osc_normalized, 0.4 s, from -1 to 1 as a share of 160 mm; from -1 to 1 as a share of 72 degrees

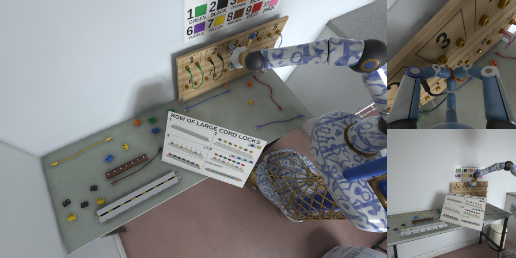R 587 431 286, 73 -13 -67, -64 -47 -61, 8, tips 0 -11 131, 12 6 132, -11 5 132. Base. Camera -27 850 1016, 38 -16 -91, -29 -96 4

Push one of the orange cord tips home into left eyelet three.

[0.000, 0.000, 0.000, 0.000, 0.000, 0.000, 1.00, 0.000, 0.000, 0.000, 0.000, 0.000, 0.000, 0.000, 0.000, 0.000, 0.000, 0.000, 0.000]
